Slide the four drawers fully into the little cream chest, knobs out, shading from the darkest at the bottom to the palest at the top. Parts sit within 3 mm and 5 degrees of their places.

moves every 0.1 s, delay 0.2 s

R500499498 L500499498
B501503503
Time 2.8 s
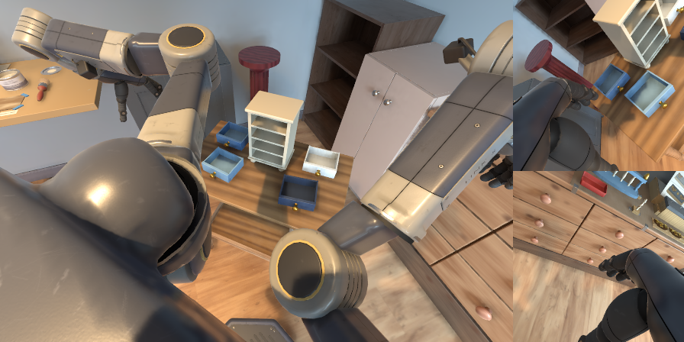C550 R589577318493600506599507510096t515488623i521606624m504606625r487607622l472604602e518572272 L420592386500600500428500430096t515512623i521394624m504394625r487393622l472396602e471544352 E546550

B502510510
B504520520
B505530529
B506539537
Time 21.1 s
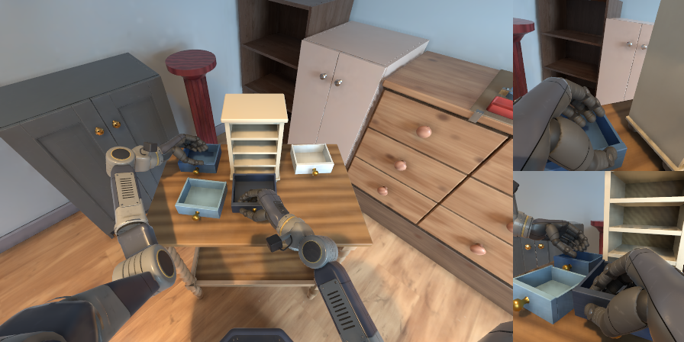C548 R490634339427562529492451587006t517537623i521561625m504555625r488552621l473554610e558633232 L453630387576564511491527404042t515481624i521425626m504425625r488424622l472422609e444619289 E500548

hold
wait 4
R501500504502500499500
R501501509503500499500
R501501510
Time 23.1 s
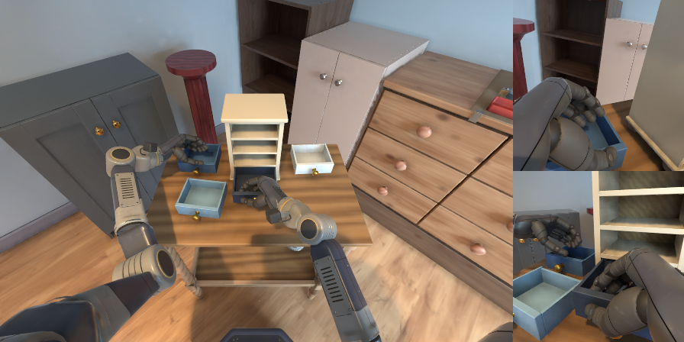C548 R490632348427565521492461592006t516537623i521560625m503555625r488552622l473554610e553634242 L453630387576564511491527404042t515481624i521425626m504425625r488424622l472422609e444619289 E500548

R501498516
R500498514
R500499510501500500500
hold
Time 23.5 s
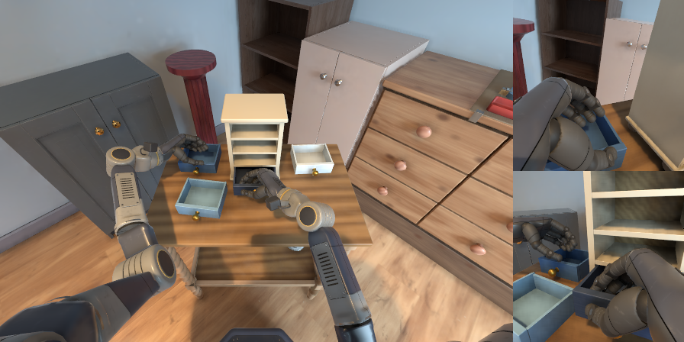C548 R490632355427565521492462592006t516537623i521561625m503555625r488552622l473554610e550634248 L453630387576564511491527404042t515481624i521425626m504425625r488424622l472422609e444619289 E500548

hold
R501499499
hold
Rt501517493i500492497m501493496
R500499499t500506498i500497499m500498499r500499500
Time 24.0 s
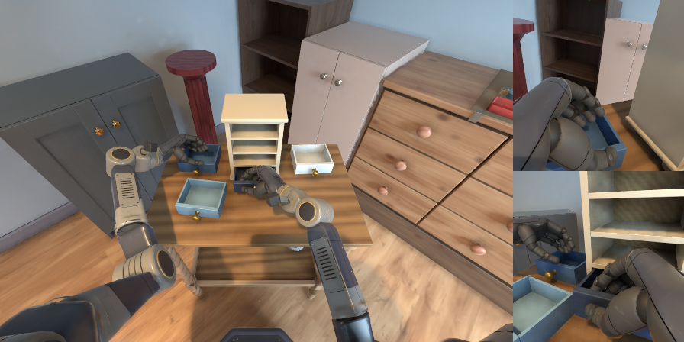C548 R490632357427565521492462592006t516537623i521561625m503555625r488552622l473554610e549634251 L453630387576564511491527404042t515481624i521425626m504425625r488424622l472422609e444620289 E500548

Rt500499500i500501500m500501500r500501500l500501500
Rt499498500i500502500m500502500r500503500l500503500
Rt499497500i500503500m500503500r500504500l500504500
Rt499497500i500504500m500504500r500505500l500505500
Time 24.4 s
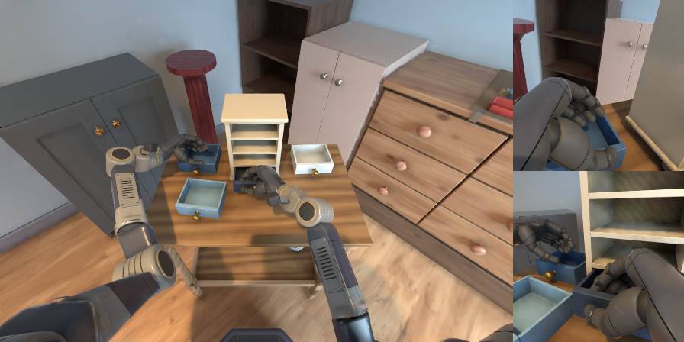C548 R490632357427565521492462592010t517535624i521562625m503557626r488552622l473555610e549634251 L453630387576564511491527404042t515481624i521425626m504425625r488424622l472422609e444620289 E500548

Rt499495500i500504500m500507500r500509500l501507500
Ri500501500r500509500l500507500
R501498499i500498500l499507500
R501490499500502501500t500500501i500498500
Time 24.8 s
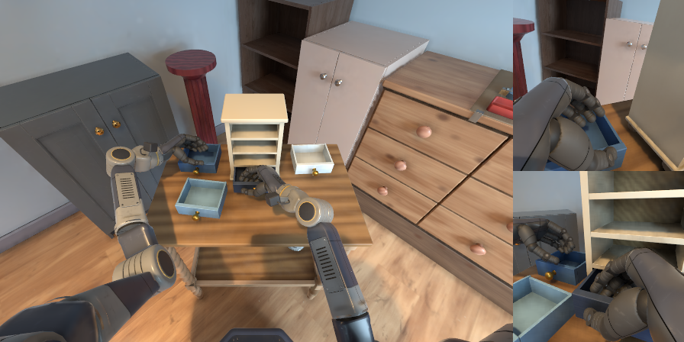C548 R490632357427565521492461592019t516530624i521567625m503563625r488561622l473562610e549634251 L453630387576564511491527404042t515481624i521425626m504425625r488424622l472422609e444619289 E500548

R502481497500504502500
R502474489500506503500
R501474479500507504500
R499485466500508504500
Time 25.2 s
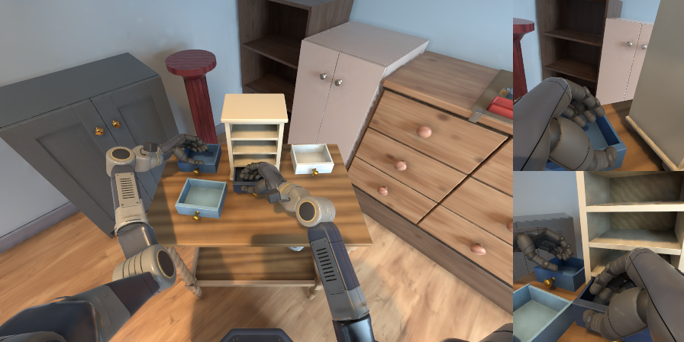C548 R491626356427564524497462592020t515529625i521565625m504565626r488565622l472568610e549634251 L453630387576564511491527404042t515481624i521425626m504425625r488424622l472422609e444619288 E500548

R497501456500508504500
R497518462500505503500
R498531475500503502500
R499538490
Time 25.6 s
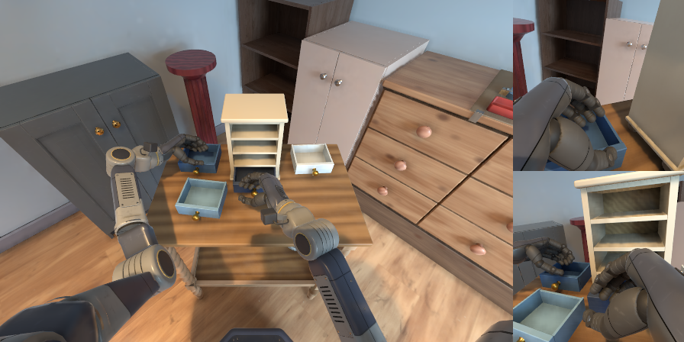C548 R490624340427559533510462592020t516529625i521565625m504565626r488565622l472568610e558633234 L453630387576564511491527404042t515481624i521425626m504425625r488424622l472422609e444619289 E500548

R500536500
R500522511
R500507520
R500499525
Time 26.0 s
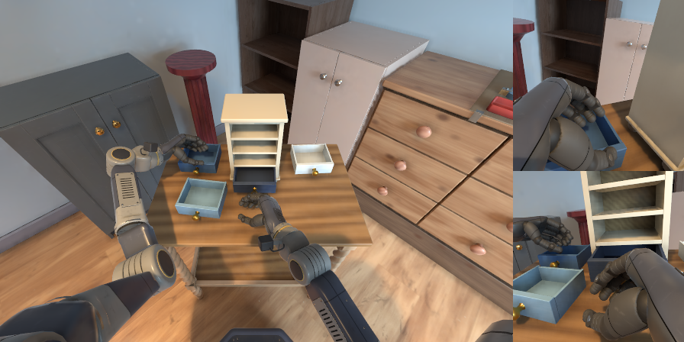C548 R490638338427559534512462592020t516529625i521565625m504565626r488565622l472568610e561632229 L453630387576564511491527404042t515481624i521425626m504425625r488424622l472422609e444619289 E500548

R501499526
R501500525m500501500
R501500523r500501500
R501500517
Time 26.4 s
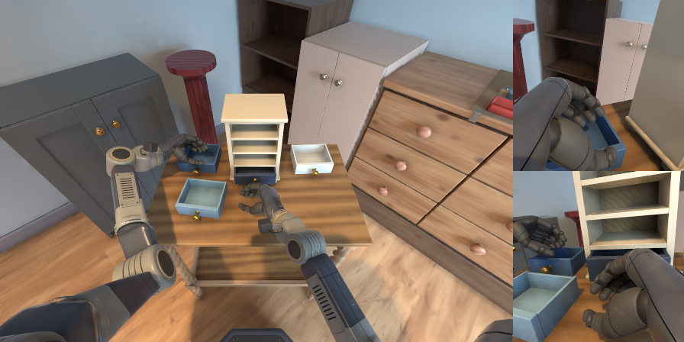C548 R489638349427559534511462592020t516529625i521565625m504564625r488565622l472568610e557634237 L453630387576564511491527404042t515481624i521425626m504425625r488424622l472422609e444619289 E500548

R500499509m500501500
R501499503
hold
R501499494
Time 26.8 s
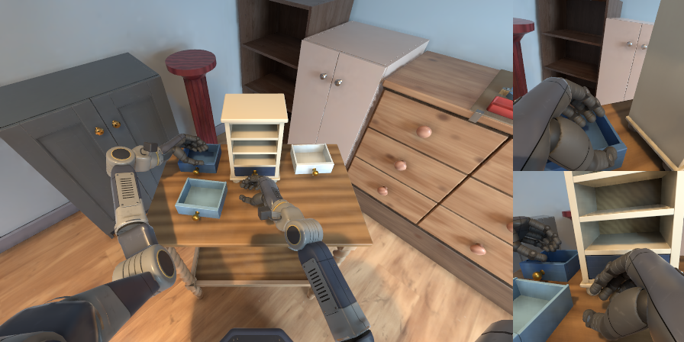C548 R489638355427559534511462592020t516529625i521565625m504564625r488566622l472568610e553634243 L453630387576564511491527404042t515481624i521425626m504425625r488424622l472422609e444619289 E500548

R500499489
R500499491
R500499496
hold
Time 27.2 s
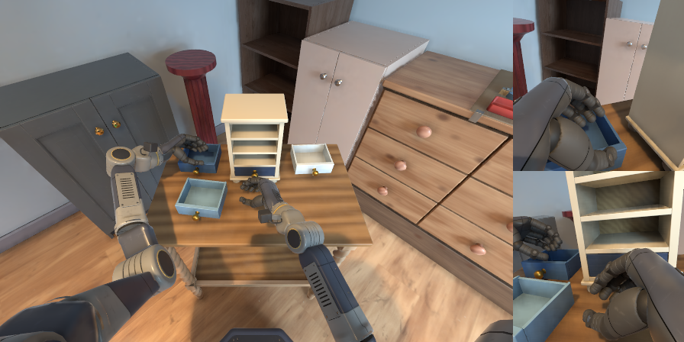C548 R490638353427559534512462592021t516529625i521565625m504565625r488566622l472568610e554634241 L453630387576564511491527404042t515481624i521425626m504425625r488424622l472422609e444619289 E500548

hold
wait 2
R505498492500499500500t499492500i500508500m500508500r500508500l500508500 L502506497t500495500i500506500m500505500r500505500l500504500
R512495486499498500500t499489500i500510500m500510500r500510500l500510500 L503513496
R527492489498498500500 L504518495i500506500m500505500r500505500l500504500
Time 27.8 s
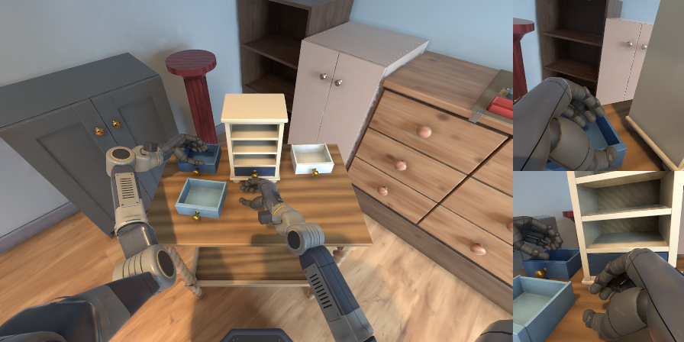C548 R490638353427559534512462592021t516529625i521565625m504565625r488566622l472568610e554634241 L453630387576564511491527404042t515481624i521425626m504425625r488424622l472422609e444619289 E500548

R540489495498497499500i500504500 L504519495501500500500t500496500i500506500m500505500r500505500l500504500
R546488501498496499500 L504517496i500506500m500505500r500505500l500505500
R547488507498495499500 L502513498t500497500i500506500m500505500r500505500l500505500
R546489515498495499500 Lt500496500i500506500m500505500r500505500l500505500
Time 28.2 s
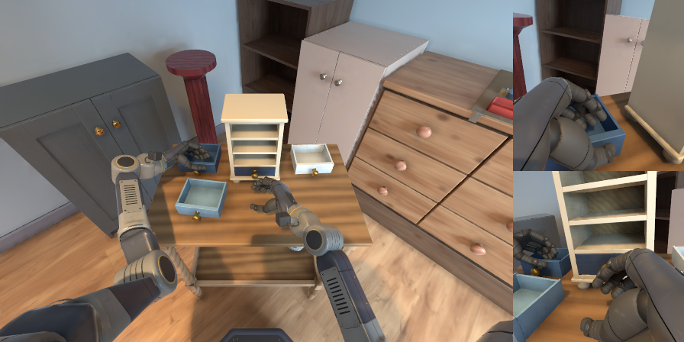C548 R501635349426560530509464593041t514519625i521574625m504575625r488575622l472577610e556634236 L455637385576564511491528404029t515476624i521433626m504431625r488431622l472427609e445621286 E500548

R544491522498495500500 L500501499i500506500m500505500r500505500l500506500
R540493529498495500500 Lt499496500i500506500m500505500r500505500l500506500
R536495535497496499500e487492559 Lt499496500i500503500m500505500r500505500l500506500
R533496538497496499500 Lt500496500i500500499m500505500r500505500l500506500
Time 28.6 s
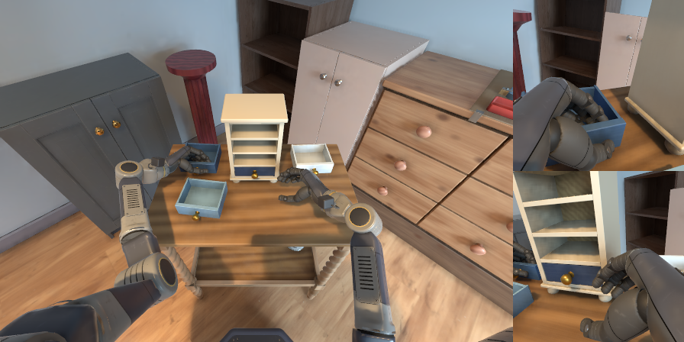C548 R520630355425562523501467594042t514518625i521575625m504575625r488576622l472577610e550634247 L455641385576564512491528404018t516472624i521440626m504438625r488437622l472434609e445622285 E500548

R530496539498496499500 Lt500501500m500505500r500505500l500506500
R530496537498497498500 Lt500501500m500505500r500505500l500506500
R527497534498497498500 Lm500505500r500505500l501505500
R520497525499498499500 Lt500493498i500502499m500501499l500502500
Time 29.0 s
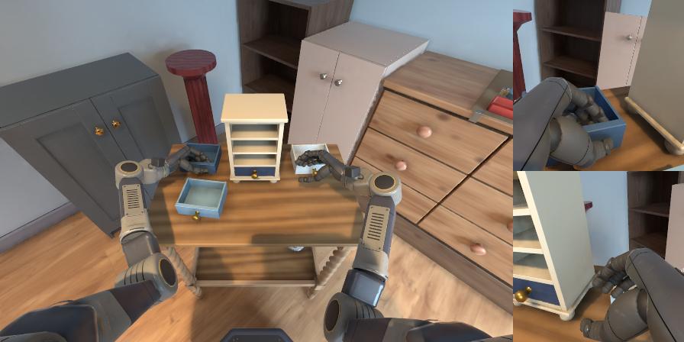C548 R535629371424563515495470595042t514518625i521575625m504575625r488576622l472577610e547629272 L455641385576564512491528404012t515469625i521441625m504444625r488443622l472442610e445622285 E500548

R513498516499499499500 L500500499t501486496i500506498m500502498
R507499507 Lt502481494i499508497m500503497
Lt502481494i499509497m500505497l499501499
Lt502480493i499510496
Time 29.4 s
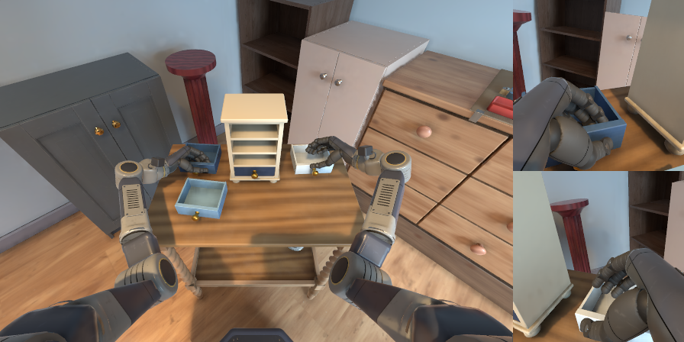C548 R544628383424564511490473596042t514518625i521575625m504575625r488576622l472577610e551621287 L455641385576564512491528404009t515468624i521442625m504446625r488448622l473446610e445622285 E500548

Lt502478492i500512496m501507497
Lt502479492
Lt501483494i500510496m501506497
R499499499
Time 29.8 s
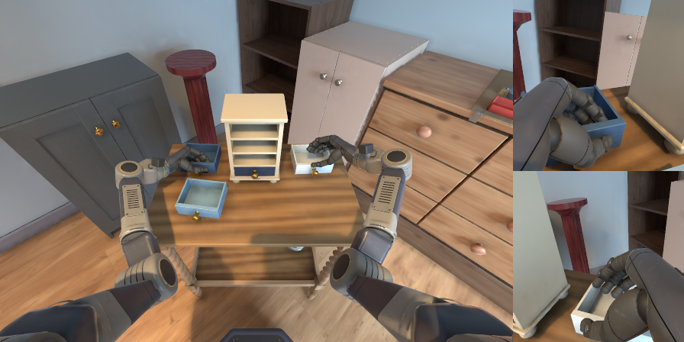C548 R545628384424565511491473596042t514518625i521575625m504575625r488576622l472577610e552621288 L455641385576564512491528404007t516466624i521442625m504446625r488448622l473447609e445622285 E500548

Lr500501499
R499499499 Lm500505497
hold
Lr500502499
hold
L500494499
L500485498501500500500
L500473498502500501500t501482493i499511496r501502499l500499501
L500463497502500501500t501479492i499513495m500507497
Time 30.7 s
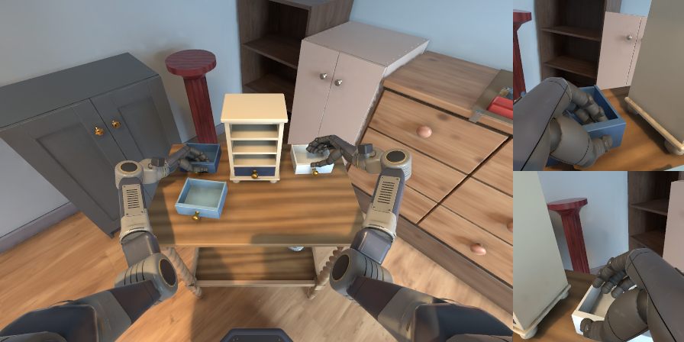C548 R544628384424565511491473596042t514518625i521575625m504575625r488576622l472577610e552621288 L455640385576564512491528404007t516466624i521442625m504446625r487449621l473447609e445622285 E500548

L501458493503500500500t501477491i499514495r501503499
L502459487503499500500t501476490i499515494m500508496
L503469475503499500500r500502499
L504482461504500500500r500502499
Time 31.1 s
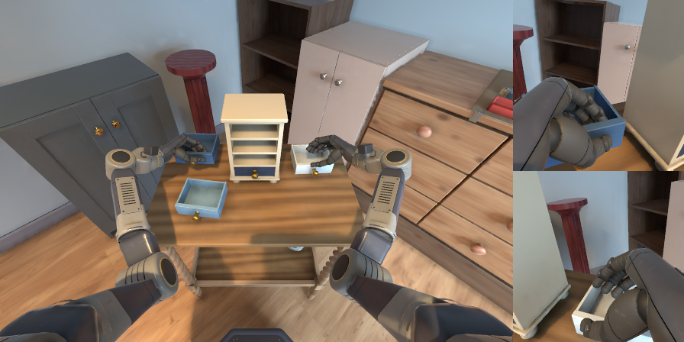C548 R544628384424565511491473596042t514518625i521575625m504575625r488576622l472577610e552621288 L455626383575565514491531405007t516466624i521442625m504446625r488449621l473446610e445622285 E500548

R500499499 L505493452504500500500
L506498448503500500500
L506499448503500500500
L507500449503500500500
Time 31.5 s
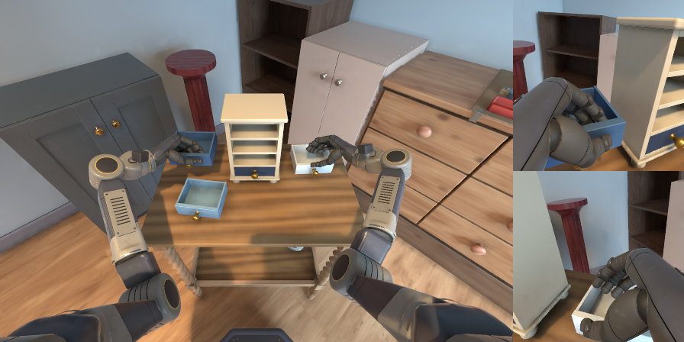C548 R544628384424565511491473596042t514518625i521575625m504575625r488576622l472577610e552621288 L457617368574564518492536407007t516466624i521442625m504446625r488449621l473446610e448628274 E500548

L511501451503500500500
L518501454503500500500
L527501462504500500500
L535502473504500500500
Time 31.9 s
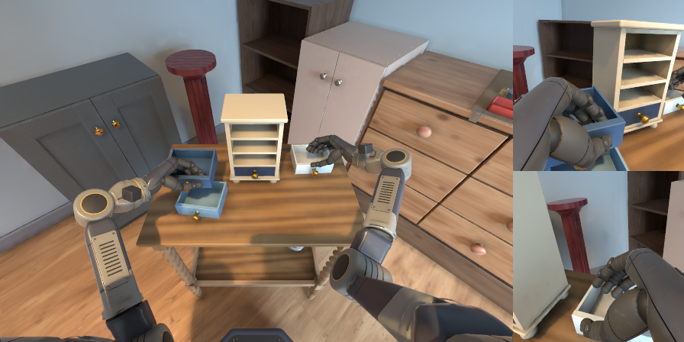C548 R544628384424565511491473596042t514518625i521575625m504575625r488576622l472577610e552621288 L461617347574564522493540408007t516466624i521442625m504446625r488449621l473446610e449634252 E500548

L540503485503500501500
L542503495503500501500
L542502502503500500500
L542502504503500500500
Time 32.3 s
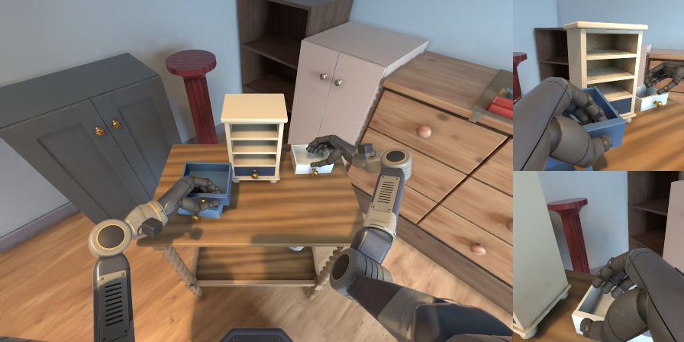C548 R544628384424565511491473596042t514518625i521575625m504575625r488576622l472577610e552621288 L475618335573563526493544410007t516466624i521442625m504446625r488449621l473446610e448634232 E500548

L541503504503500500500t500476490i499516493
L540503505503499500500
L535502504
L526500502502500500500
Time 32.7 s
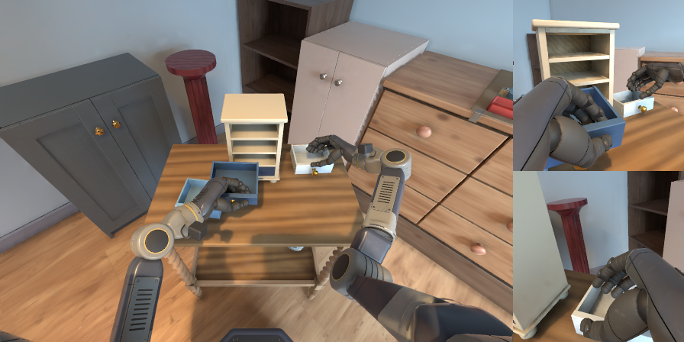C548 R544628384424565511491473596042t514518625i521575625m504575625r488576622l472577610e552621288 L494619337573563528493548412007t516466624i521442625m504446625r488449621l473446610e445633230 E500548

L515500501
hold
Lt499476490m501507497
hold
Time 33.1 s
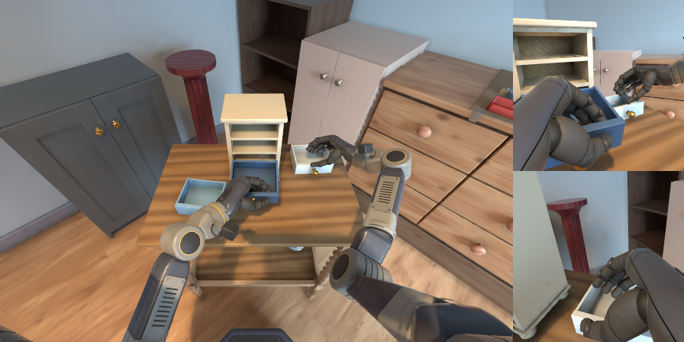C548 R544628384424565511491473596042t514518625i521575625m504575625r488576622l472577610e552621288 L506620339573562530493550413007t515466624i520442625m504446625r488449621l473446610e444634233 E500548

hold
hold
hold
L499499500
hold
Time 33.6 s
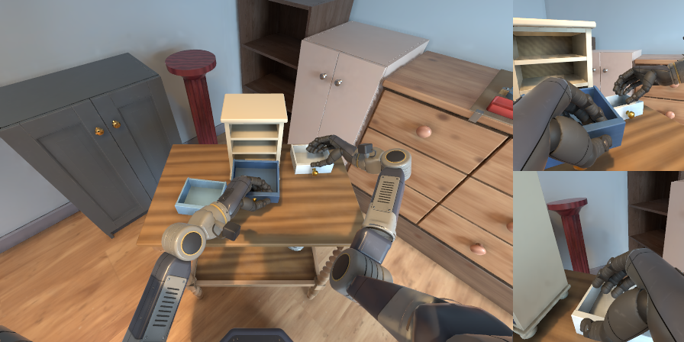C548 R544628384424565511491473596042t514518625i521575625m504575625r488576622l472577610e552621288 L506620339573562530493550413007t515466624i520442625m504446625r488449621l473446610e444634233 E500548

hold
L500500499
hold
Lt503477491i500516493
Li500512495
hold
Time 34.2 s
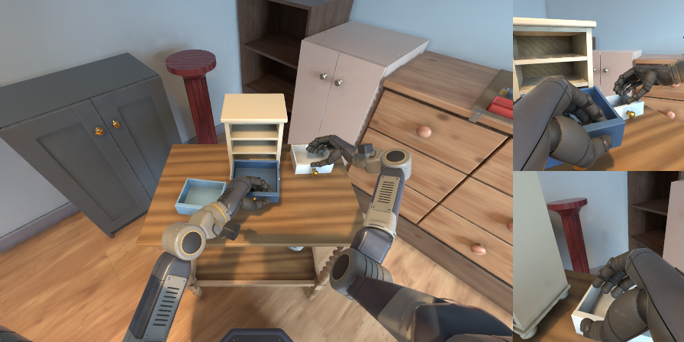C548 R544628384424565511491473596042t514518625i521575625m504575625r488576622l472577610e552621288 L506620339573562530493550413007t515466624i520442625m504446625r488449621l473446610e444634233 E500548

Lt501477491m500506497
Lt500477491
Lt499477491
hold
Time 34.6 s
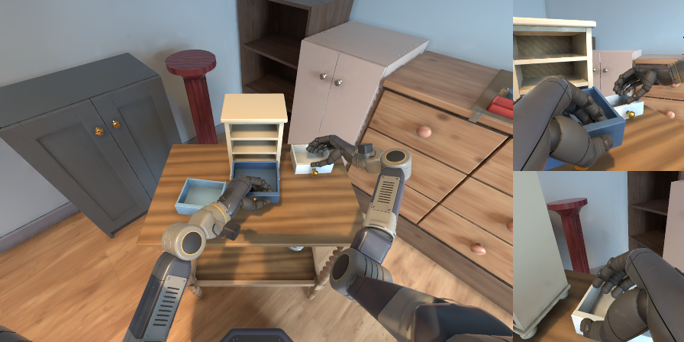C548 R544628384424565511491473596042t514518625i521575625m504575625r488576622l472577610e552621288 L506620339573562530493550413007t516465624i521442625m504446625r488449621l473446610e444634233 E500548

hold
hold
hold
L499499503499499500500
L499499507497498500500
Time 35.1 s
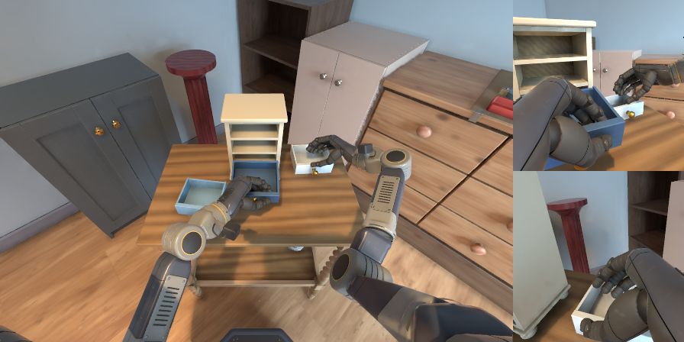C548 R544628384424565511491473596042t514518625i521575625m504575625r488576622l472577610e552621288 L506620339573562530493550413007t516466624i521442625m504446625r488449621l473446610e444634233 E500548

L499499508497499500500
L499499507497499501500
L499499506
L500500506
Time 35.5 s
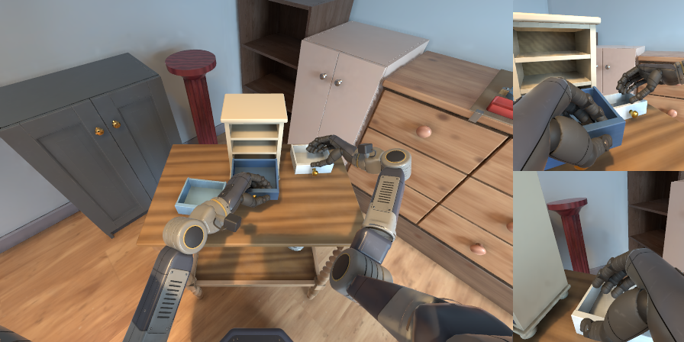C548 R544628384424565511491473596042t514518625i521575625m504575625r488576622l472577610e552621288 L505620342572563529495546411007t516465624i521442625m504446625r488449621l473446610e445634236 E500548

L500501506
L499502505
L499501503498500500500
L500499502495500500500
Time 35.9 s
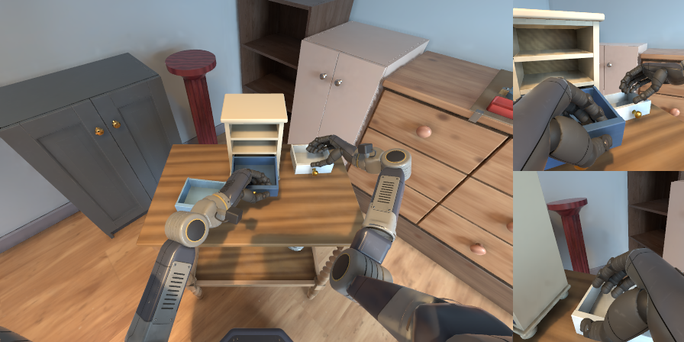C548 R544628384424565511491473596042t514518625i521575625m504575625r488576622l472577610e552621288 L505621345572564528495545411007t516465624i521442625m504446625r488449621l473446610e446634240 E500548

L500496503492500500500
L499493504492500500500
L499493505493500500500
L499493506495500500500
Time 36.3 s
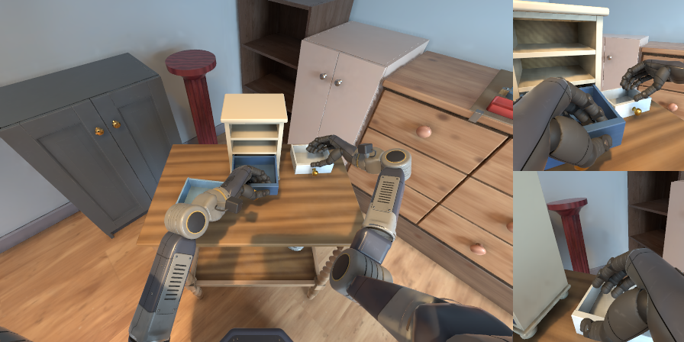C548 R544628384424565511491473596042t514518625i521575625m504575625r488576622l472577610e552621288 L505620347572566523495537407007t515466624i521442625m504446625r488449621l473446610e447634244 E500548

L499495509497500500500
L500496511
L500497514
L499498516
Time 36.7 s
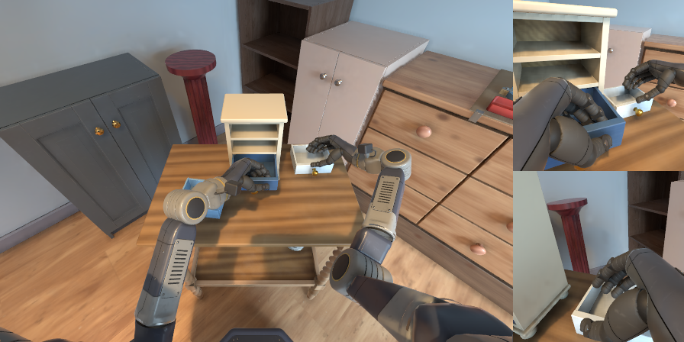C548 R544628384424565511491473596042t514518625i521575625m504575625r488576622l472577610e552621288 L505618350572567518495531405007t515466624i521442625m504446625r488449621l473446610e450634251 E500548

L499499514501500500500
L500499510
hold
hold
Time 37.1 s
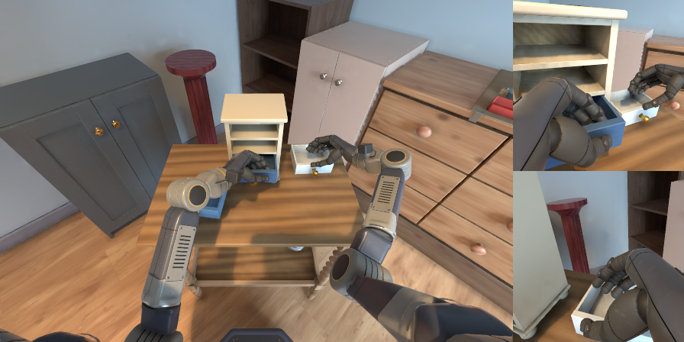C548 R544628384424565511491473596042t514518625i521575625m504575625r488576622l472577610e552621288 L505618357572567518495531405007t515466624i521442625m504446625r488449621l473446610e451633258 E500548

L500499499
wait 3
Lt501488497i500506498m500503499r500501500
Lt499500500i500501500m500501500r500500501
Lt500501500i500499500m500498500r500498500l500498500
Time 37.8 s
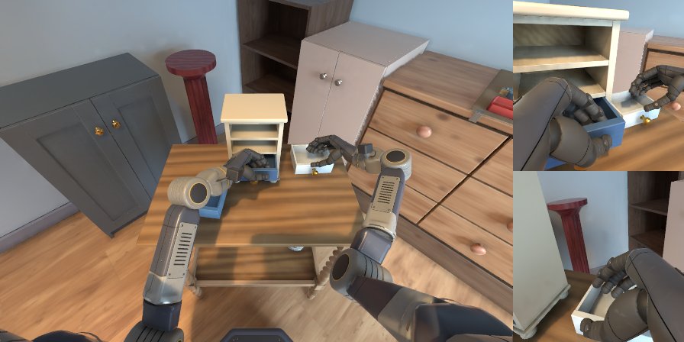C548 R544628384424565511491473596042t514518625i521575625m504575625r488576622l472577610e552621288 L505618358572567518495531405007t515466624i521442625m504446625r488449621l473446610e451633258 E500548

Lt500502500i500497500m500497500r500497500l500497500
Lt500503499i500496499m500496499r500496499l500495500
Lt500504500i500494500m500491500r500491500l501493500
Li500496501r500491500l500493500
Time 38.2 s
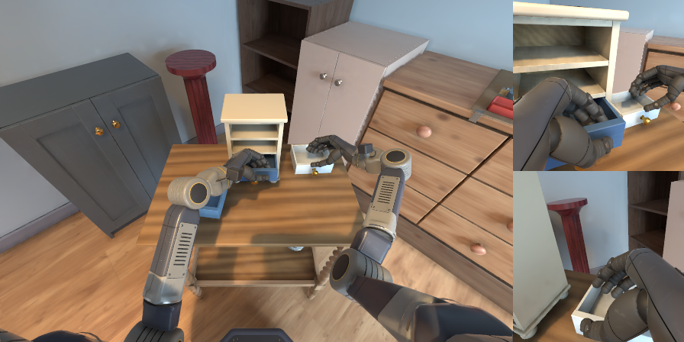C548 R544628384424565511491473596042t514518625i521575625m504575625r488576622l472577610e552621288 L505618358572567518495531405012t516468624i521440625m503444626r487447621l473444610e451633258 E500548

Lt500501500i500499500r500491500l500493500
L499494499501499500500i500501500r500495500l499495500
L498485498501497499500m501500500
L498477493502496498500
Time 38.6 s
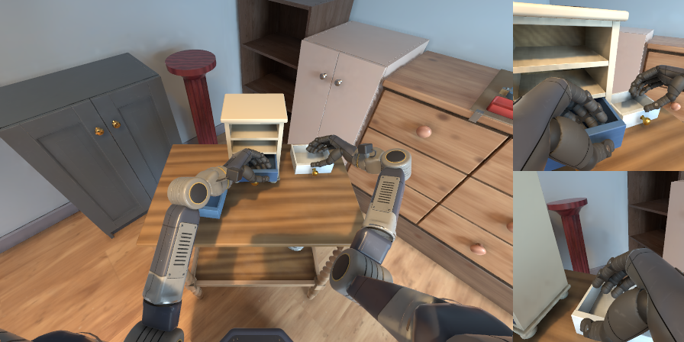C548 R544628384424565511491473596042t514518625i521575625m504575625r488576622l472577610e552621288 L505618358572567518495531405022t516472624i521435625m503436626r487437621l473436610e451633258 E500548

L498473485503494497500
L500479472504492496500
L502493458504492496500
L503511458503494497500
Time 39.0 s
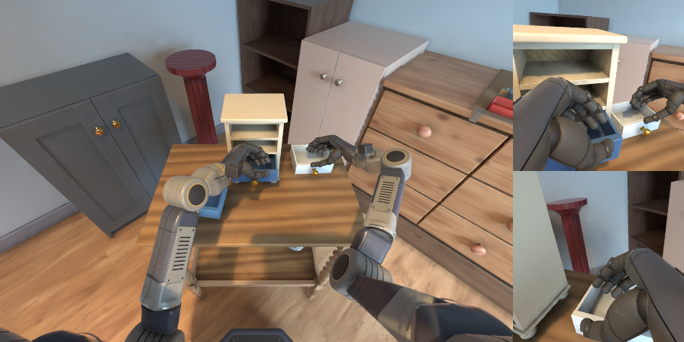C548 R544628384424565511491473596042t514518625i521575625m504575625r488576622l472577610e552621288 L504609355572564525502534406021t516471624i521436625m504435626r487435621l473433610e452633257 E500548

L502527470502496497500
L501536484501498498500
L501538495
L500530506
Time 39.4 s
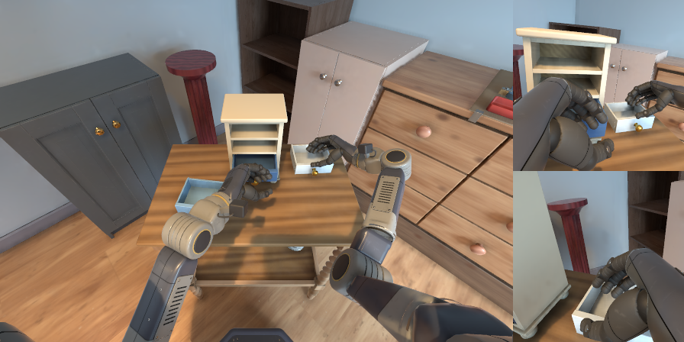C548 R544628384424565511491473596042t514518625i521575625m504575625r488576622l472577610e552621288 L506612340573559535513538409021t516471624i521436625m504435626r487435621l473433610e444634237 E500548

L500515516
L499503523
L499499526
L499499526
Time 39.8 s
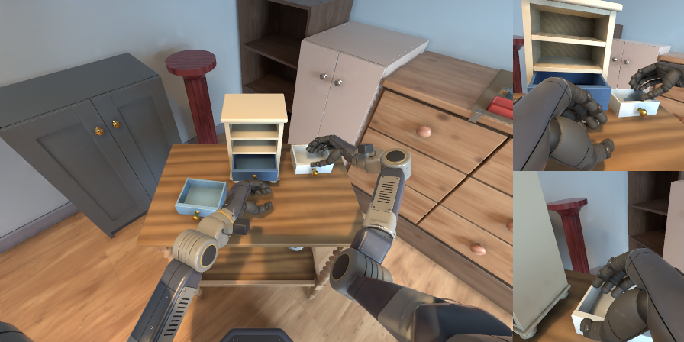C548 R544628384424565511491473596042t514518625i521575625m504575625r488576622l472577610e552621288 L506624343573558536514539409021t516471624i521436625m504436625r487435621l473433610e444634235 E500548

L499499523m499499500
L499499519
L500499512
L500499506
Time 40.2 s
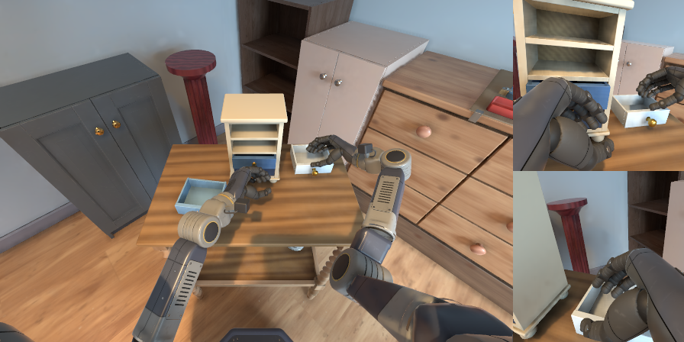C548 R544628384424565511491473596042t514518625i521575625m504575625r488576622l472577610e552621288 L506624353573559535513538409021t516471624i521436625m504436625r487435621l473433610e447634243 E500548

Li500499500m500498500
L499500498
L499500492m500495501
L500499490
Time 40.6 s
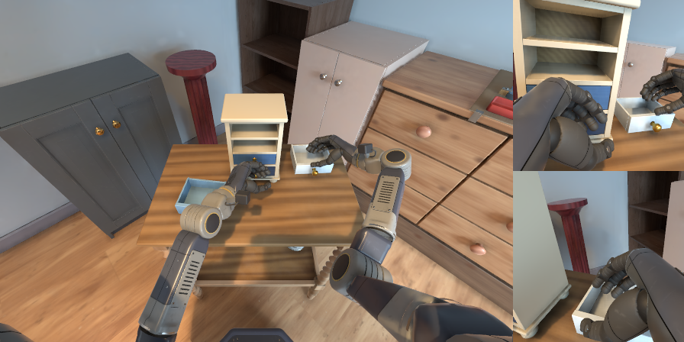C548 R544628384424565511491473596042t514518625i521575625m504575625r488576622l472577610e552621288 L506624357573559536514539409020t516471624i521436625m504438625r487435621l473433610e448634246 E500548

Lm500499500
L500499497m500501500
hold
Lm500501500
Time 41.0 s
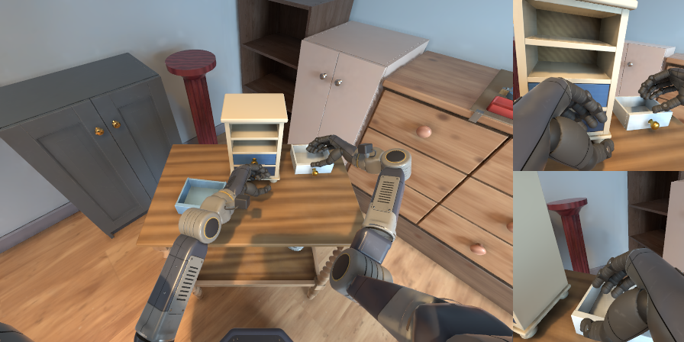C548 R544628384424565511491473596042t514518625i521575625m504575625r488576622l472577610e552621288 L506624354573559536514539409022t516471624i521435625m504434625r487435621l473433610e447634243 E500548

L497499495500501500500t499510501i500490501m500491500r500490500l500490500
L493499488499503500500m500490500
L483500485498504501500t500508500i500492500r500492500
L468501486498506501500
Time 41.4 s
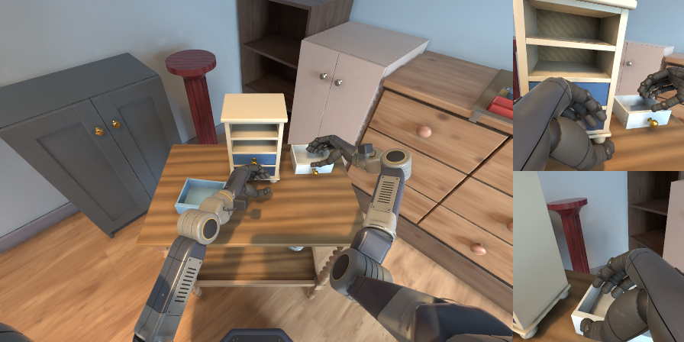C548 R544628384424565511491473596042t514518625i521575625m504575625r488576622l472577610e552621288 L505624352573559534513538408032t515476624i521430626m504430625r487429621l473427610e447634243 E500548

L457502489497508501500
L453503491497509501500l500499500
L452503492497509501500
L451503492497509501500
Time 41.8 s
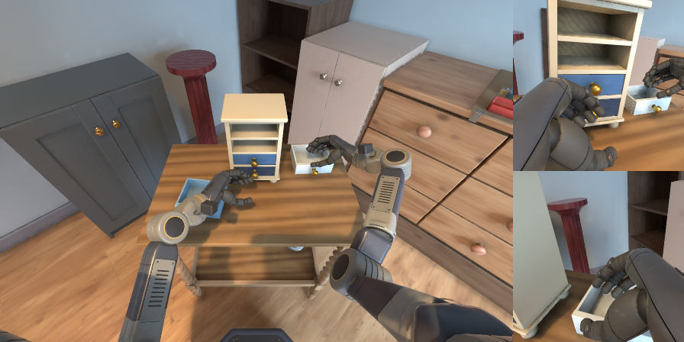C548 R544628384424565511491473596042t514518625i521575625m504575625r488576622l472577610e552621288 L490625347575561525503534406042t515481624i521425625m504425625r487425621l473423610e447634238 E500548

L452503492497509502500
L455503493497508502500
L463503494497507501500
L473502495498505500500
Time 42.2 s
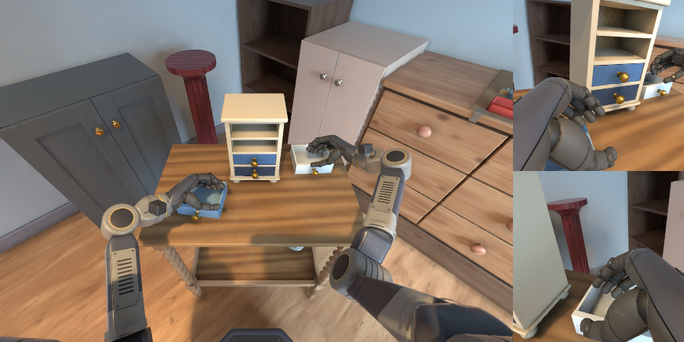C548 R544628384424565511491473596042t514518625i521575625m504575625r488576622l472577610e552621288 L467627342576564511489530405042t515481624i521425625m504425625r487425621l473422610e449634246 E500548

L484501497499503500500
hold
hold
hold
